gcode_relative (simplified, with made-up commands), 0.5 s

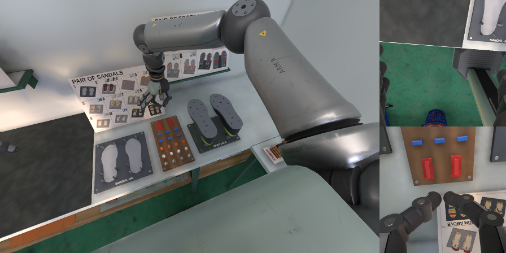R 637 -76 176, 0 4 -100, 1 100 4, 2, tips 0 -11 145, 23 102 129, 0 9 146, -23 102 129. L 453 424 333, 0 0 -100, 0 -100 0, 126, tips 0 76 145, 23 -74 147, 0 -74 147, -23 -74 147. Base. Head -21 53. Camera 124 -25 661, 56 -22 -80, -36 -93 0

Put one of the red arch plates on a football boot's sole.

T1 G91 G1 X11.8 Y28.3 Z-71.1 A0.0 B0.0 C0.0 S22.4
T1 M100 (thumb) 0.0 -10.4 0.0
T1 M100 (middle) 0.0 10.2 -0.1
T2 G91 G1 X0.2 Y0.3 Z-0.2
